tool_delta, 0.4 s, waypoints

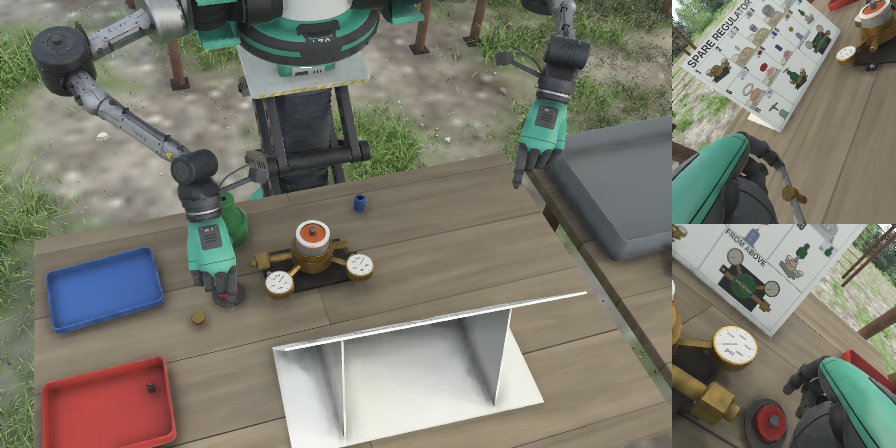R -158 945 652, 0 100 0, 28 0 -96, 42, tips 15 8 125, 15 87 125, 6 43 75, -10 40 66, -22 39 60. L 382 840 857, 0 100 1, 32 -1 95, 43, tips 15 -8 125, 15 -85 125, 6 -45 63, -10 -43 56, -22 -42 51. Base. Camera 982, 3 76 64, 100 -4 0

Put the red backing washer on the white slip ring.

R500500514500500500491t500505500i500492500m501500500r500500499l500499499 L500500500500500500485t501487500i502512500m500500500r500500500l501501500 B500500500
